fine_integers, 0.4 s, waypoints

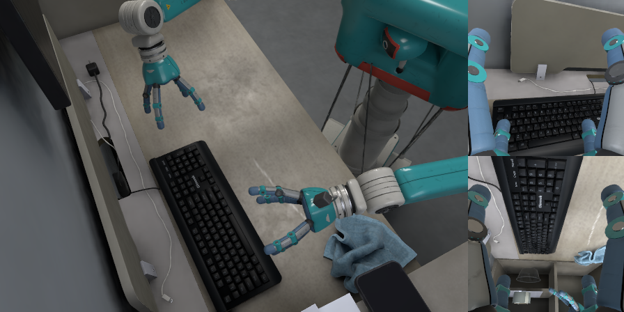R 645 -372 952, 17 40 -90, -41 86 30, 126, tips 0 -73 123, 72 0 123, 0 72 123, -72 0 123. L 766 -28 989, 72 -65 -24, -20 -53 82, 126, tips 0 73 123, 73 0 123, 0 -73 123, -73 0 123. Camera 1003 77 1642, -42 -31 -85, -60 80 0
64489,-37203,95165,-5549,27798,5343,12610,0,-7255,12322,7237,0,12328,0,7236,12328,-7238,0,12328,76596,-2825,98880,19129,2616,9633,12610,0,7273,12312,7278,0,12309,0,-7278,12309,-7279,0,12309

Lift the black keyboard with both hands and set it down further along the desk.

64565,-37250,84333,-5527,27885,5476,12610,0,-7253,12323,7235,0,12329,0,7235,12329,-7235,0,12329,76688,-2829,87847,19152,2681,9524,12610,0,7273,12312,7278,0,12309,0,-7278,12309,-7280,0,12308
